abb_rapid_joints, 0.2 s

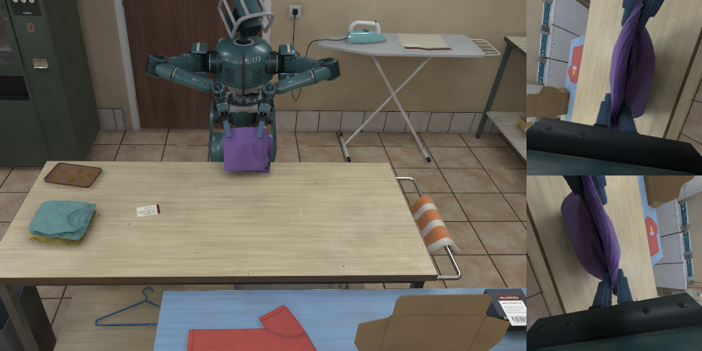R joints 110 32 -108 107 52 -56 -3, 582 -62 1021, 77 21 -60, 62 0 78, 10. L joints 109 32 -108 107 51 -56 -3, 583 63 1020, 77 -21 -61, -62 0 -78, 11. Torso joints 340. Base. Camera 2251 -14 2050, -80 5 -59, 4 100 3
T_ROB_R: MoveAbsJ [109.9,32.3,-108.1,107.4,51.5,-55.8,-2.6], vmax, fine, tool0;
T_ROB_R: g_MoveTo 9.6;
T_ROB_L: MoveAbsJ [109.3,32.4,-107.6,107.2,51.3,-56.3,-3.0], vmax, fine, tool0;
T_ROB_L: g_MoveTo 10.5;
Set_torso [340.3];
Set_base [0.0,0.0,0.0];

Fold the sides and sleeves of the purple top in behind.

T_ROB_R: MoveAbsJ [112.0,31.2,-106.9,103.1,60.3,-55.5,-9.1], vmax, fine, tool0;
T_ROB_R: g_MoveTo 6.9;
T_ROB_L: MoveAbsJ [111.3,31.4,-106.2,102.7,60.4,-55.9,-9.6], vmax, fine, tool0;
T_ROB_L: g_MoveTo 7.0;
